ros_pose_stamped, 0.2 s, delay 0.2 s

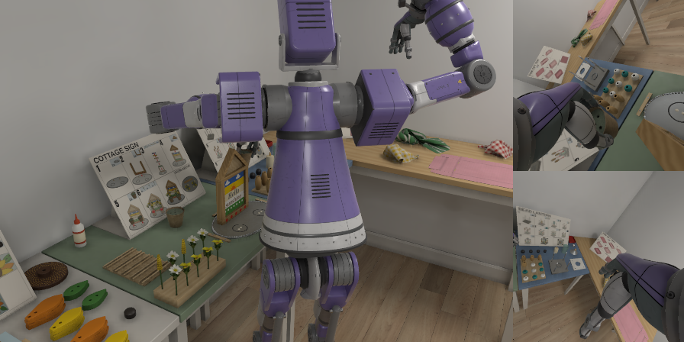R 301 -383 588, 0 0 -100, 100 0 0, 96, tips 15 -12 123, 21 106 124, 4 106 125, -13 107 122. L 492 108 187, 13 21 -97, -49 86 12, 51, tips 19 -13 125, 21 -78 126, 4 -81 125, -13 -75 121. Base. Camera -1110 313 799, 91 -14 -39, -15 -99 0
right_pose: {position: {x: 0.3010, y: -0.3832, z: 0.5879}, orientation: {x: 0.707, y: 0.707, z: -0.001, w: 0.000}}
right_gripper: {position: 0.0960}
right_thumb: {thumb_x: 0.0150, thumb_y: -0.0120, thumb_z: 0.1231}
right_index: {index_x: 0.0211, index_y: 0.1057, index_z: 0.1242}
right_middle: {middle_x: 0.0040, middle_y: 0.1063, middle_z: 0.1253}
right_ring: {ring_x: -0.0125, ring_y: 0.1067, ring_z: 0.1216}
left_pose: {position: {x: 0.4921, y: 0.1079, z: 0.1874}, orientation: {x: -0.248, y: 0.961, z: 0.084, w: 0.089}}
left_gripper: {position: 0.0512}
left_thumb: {thumb_x: 0.0194, thumb_y: -0.0131, thumb_z: 0.1247}
left_index: {index_x: 0.0212, index_y: -0.0779, index_z: 0.1256}
left_middle: {middle_x: 0.0036, middle_y: -0.0807, middle_z: 0.1249}
left_ring: {ring_x: -0.0127, ring_y: -0.0751, ring_z: 0.1214}
base: {forward: 0.0000, left: 0.0000, turn_left: 0.000}

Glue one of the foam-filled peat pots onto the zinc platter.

right_pose: {position: {x: 0.3009, y: -0.3832, z: 0.5881}, orientation: {x: 0.707, y: 0.707, z: 0.000, w: 0.000}}
left_pose: {position: {x: 0.4495, y: 0.0499, z: 0.1683}, orientation: {x: -0.350, y: 0.916, z: 0.139, w: 0.138}}
left_gripper: {position: 0.0366}
left_thumb: {thumb_x: 0.0162, thumb_y: -0.0314, thumb_z: 0.1224}
left_index: {index_x: 0.0208, index_y: -0.0747, index_z: 0.1254}
left_middle: {middle_x: 0.0038, middle_y: -0.0766, middle_z: 0.1241}
left_ring: {ring_x: -0.0113, ring_y: -0.0651, ring_z: 0.1196}
base: {forward: 0.0000, left: -0.0001, turn_left: 0.000}
